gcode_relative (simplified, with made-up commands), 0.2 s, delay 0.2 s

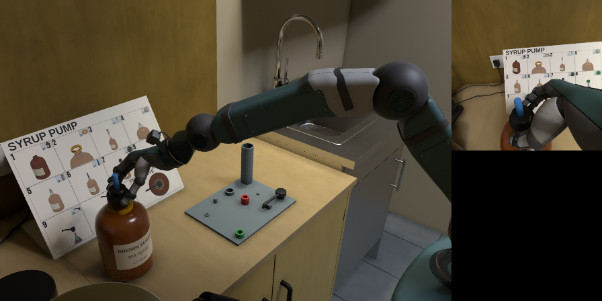R 660 416 1002, 11 70 -71, 97 -24 -8, 52, tips 14 11 124, 24 78 125, 7 78 125. Camera -4 781 1500, 61 -64 -48, -72 -69 0

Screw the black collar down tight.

G91 G1 X0.6 Y1.0 Z1.2 A-13.5 B1.2 C15.1 S53.6
